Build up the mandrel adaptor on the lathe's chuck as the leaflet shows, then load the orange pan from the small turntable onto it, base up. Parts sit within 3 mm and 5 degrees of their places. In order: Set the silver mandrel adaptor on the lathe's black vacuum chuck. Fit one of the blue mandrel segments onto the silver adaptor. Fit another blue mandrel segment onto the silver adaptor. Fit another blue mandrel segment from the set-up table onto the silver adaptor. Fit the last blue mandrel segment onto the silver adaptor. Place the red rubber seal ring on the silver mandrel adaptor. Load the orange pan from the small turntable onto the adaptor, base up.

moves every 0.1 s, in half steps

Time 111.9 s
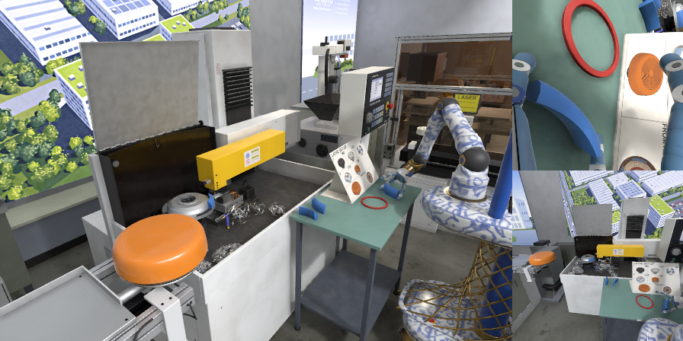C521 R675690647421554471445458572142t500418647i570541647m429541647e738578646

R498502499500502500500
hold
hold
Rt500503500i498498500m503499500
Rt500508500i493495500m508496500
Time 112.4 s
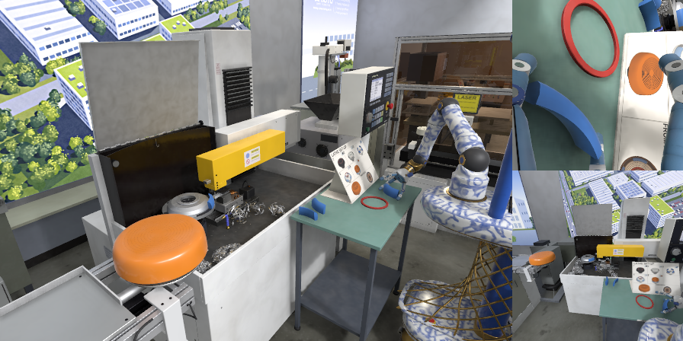C521 R675690647421554472445458572142t500420647i569540647m431540647e739578646

Rt500511500i490494500m510495500
Rt500510500i490494500m509495500
Rt500508499i490495499m509495499
Rt500506500i490495500m508495500
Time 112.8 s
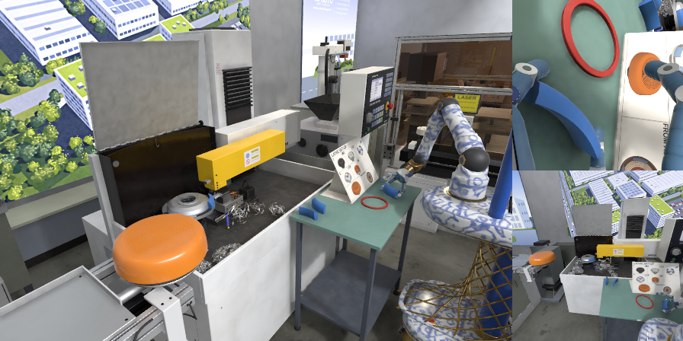C521 R675690647421554472445458572115t500433647i555532646m443533647e739578646

Ri490494500m499500500
Rt500493500i489494500m497502500
Ri490494500
Rt500514501i485491499m520488501
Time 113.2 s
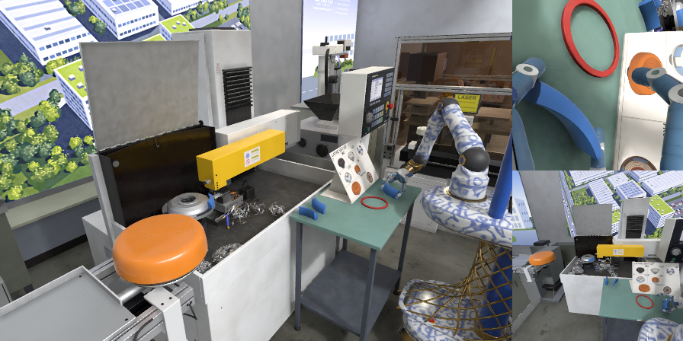C521 R675690647421554472445458572110t500428647i543525646m442534647e739578646

Rt500536499i469482492m541476495
Rt500546494i460477482m552469485
Ri470483486m544465486
Ri489493495m532458488
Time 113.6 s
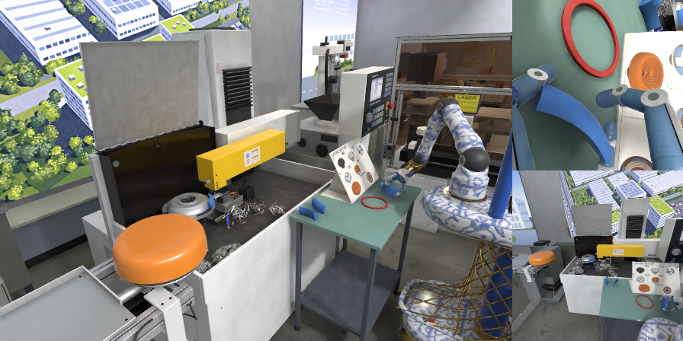C521 R675690647421554472445458572063t500441646i504503632m465542643e739578646

Rt500534496i504502506m523454492
Rt500528498i512507510m516456496
Rt501522499i515509508m508459499
Rt501515501i516509506m500463501
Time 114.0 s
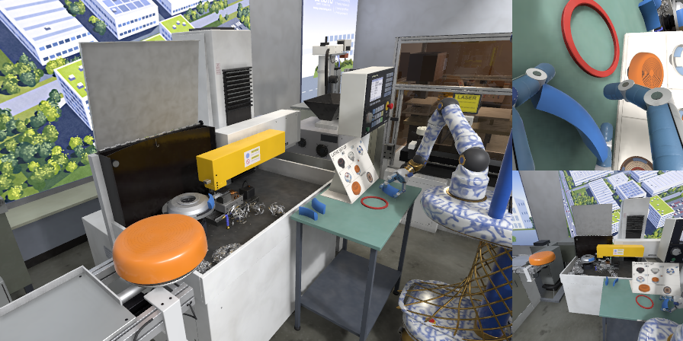C521 R675690647421554472445458572077t500438646i517510642m455537645e739578646

R500496500t501517501i510506503
R500490500t501526499i497499498m521466496
R500476500t501536497i485492492m536465492
R499462502t500540495i482489490m543463489e503468479
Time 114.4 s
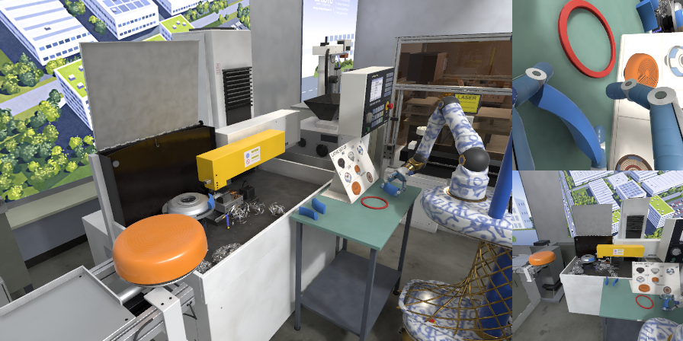C521 R675686647421554472445458572076t500438646i513508639m449534645e738576645

R491446504500502500500t501537496i490494495m540463490
R479438508499504502500t501533497i501500502m533462493
R456436516499508506500t501527499i510506506m524463496
R434438526497514510500t501523500i513508507m518465498
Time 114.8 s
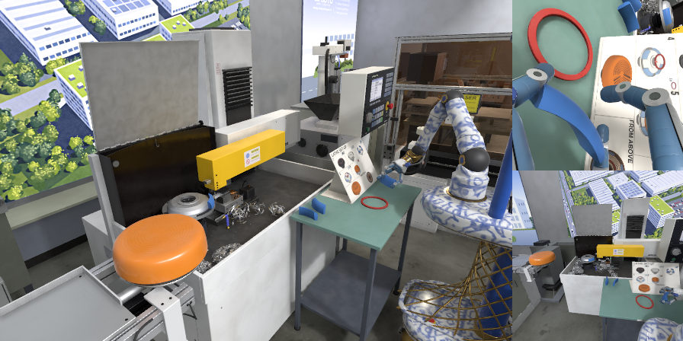C521 R668674649418552475450457575075t500438646i513508640m452536645e737567638

R411444533497518512500t501520500i512507505m514467499
R397450537497522512500t501519500m514468499
R399456533497522512500t501524500i499499499m521468498e482500499
R414462528499520513500t501530499i491495495m531466495e486504504
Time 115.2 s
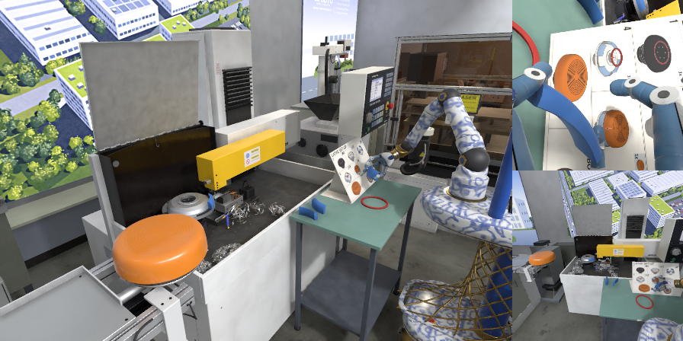C521 R647663657412545486464456582083t500436646i520511643m447532645e732565636

R439474520498514511500t501534497i488493493m535465492
R462484513500510507500t501534498i491495496
R482492508501506503500t501532498i498499500m533465494
R495496501t501529499i504502503m528465496
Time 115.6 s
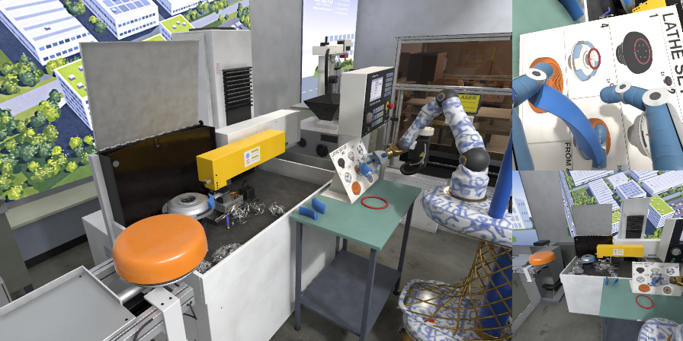C521 R640660659409541491471455584074t500437646i511506639m450533645e729566636

Rt501526500i507504504m524467497
Rt501524500i508505503m521468498
Rt501523500m520469498
Rt501523500
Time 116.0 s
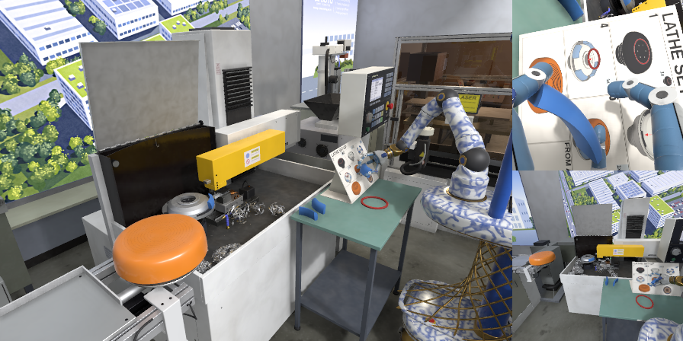C521 R640660659409541491471455584082t500437646i519511642m448533645e729566636

R500500500t501526500i498499499m525467497
R500502500t501529499i494496497m528466495
Rt501530499i493496497m529465495
Rt501530499i496498499
Rt501529499i500500501m528465496
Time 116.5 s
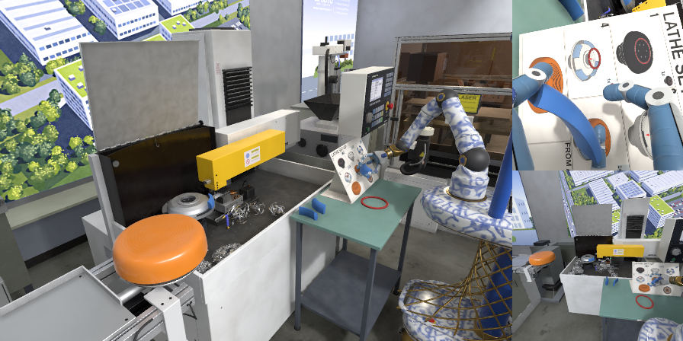C521 R640661659409541491471455584077t500437646i513508640m448533645e729566637

Rt501528499i503501501m526466496
Rt501526500i504502502m524467497
B500504500
Rt501525500i503502501m523468497 B500508500
Rt501526500i501500500m524467497 B500513500
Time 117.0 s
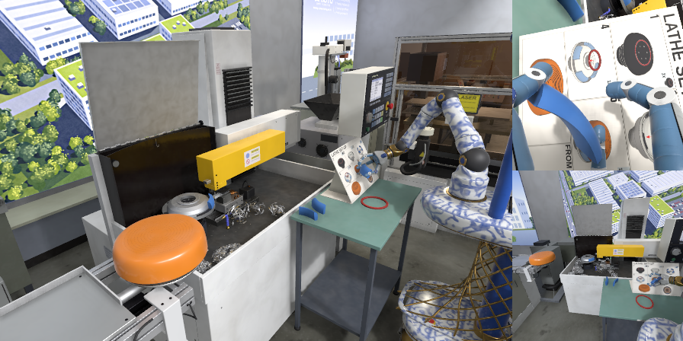C521 R639661658409541491471455584080t500437646i517510642m448532645e728566635

Rt501526499i499500499 B499517500
Rt501528499i497498498m527466496 B499521500
B500525500
B500529500
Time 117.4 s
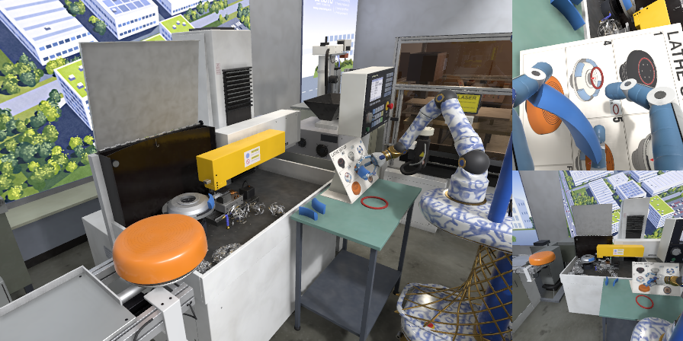C521 R634660651409541491471455584079t500437646i516509640m448532645e723566628

B499532500
B499536501
Rt501528499i500500501 B499540501
B499544500
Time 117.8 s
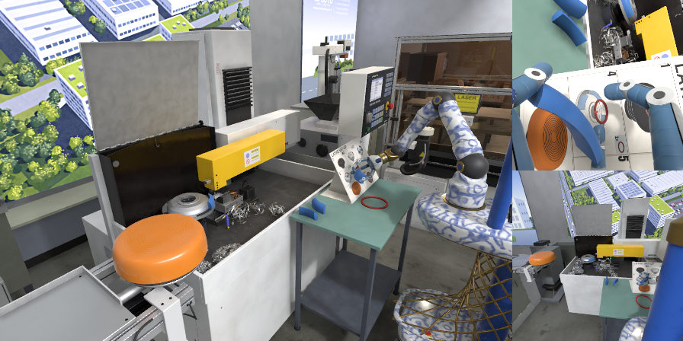C521 R624661639409541491471455584078t500437646i515508640m448532645e713566616

B499547500
Rt501527499i501501500m526466496 B499549500
Rt501526499m525467496 B499551500
Rt501526500i502501501m524467497 B499554500
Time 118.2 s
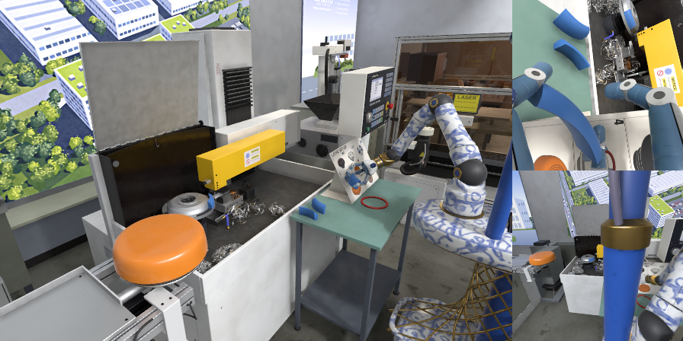C521 R612661622409541491471455584079t500437646i516509641m448532645e701566600

B499555501
Rt501527499i501500500m525466496 B498558501
Rt501527499i499500499m526466496 B498559500
B499561500
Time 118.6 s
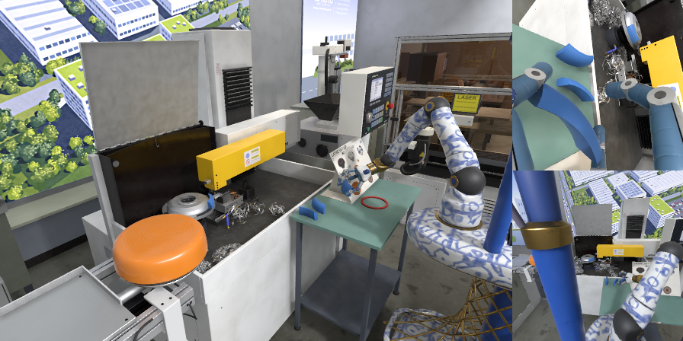C521 R597661603409541491471455584080t500437646i517509641m448532645e686566581

B499561501
Rt501528499i499499500m527466496 B499562501
B499560500
B498561500
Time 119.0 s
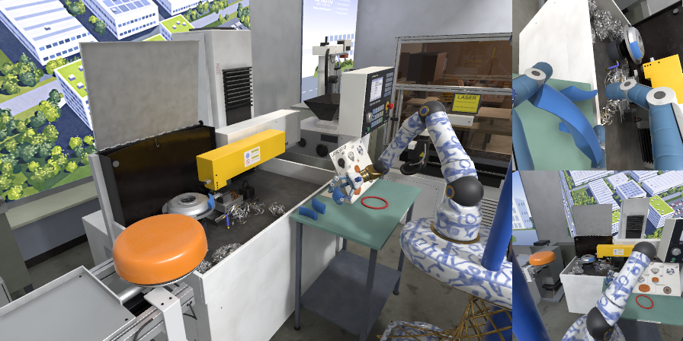C521 R581661582409541491471455584079t500437646i515509641m448532645e670566560

B498561501
B499560501
Rt501527499i501501500m526466496 B499559500
B499557500
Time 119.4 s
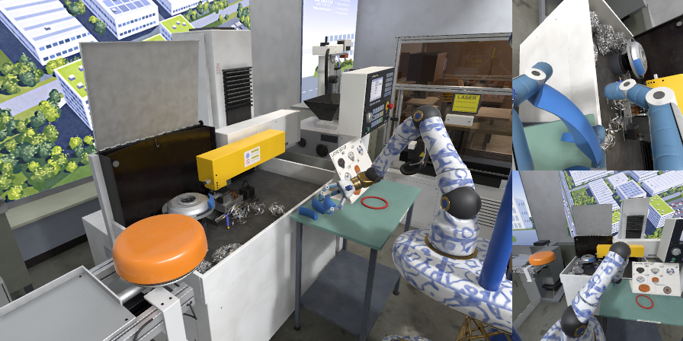C521 R565661562409541491471455584079t500437646i515509641m448532645e654566540

Rt501526500m525467497 B499556500
B499554500
Rt501528499i499500500m527466496 B498551500
Rt501529499i498499499m528465495 B499548501
